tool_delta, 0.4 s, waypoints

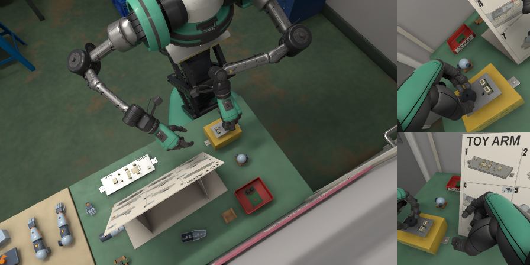R -96 918 388, 58 76 31, 48 0 -88, 26, tips 15 18 124, 15 76 125, 6 43 74, -10 40 66, -21 39 59. L 54 968 463, 2 100 -1, -41 1 91, 22, tips 15 -26 124, 24 -63 126, 6 -63 125, -10 -40 66, -22 -39 60. Base. Camera 1070, -5 91 40, 100 6 0

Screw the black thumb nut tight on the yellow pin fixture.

R500500500500500500499t500500500i500500500m500500500r500500500l500500500 L501501502499500604484t500491498i500504498m500500499r500500495l501500496 B500500500
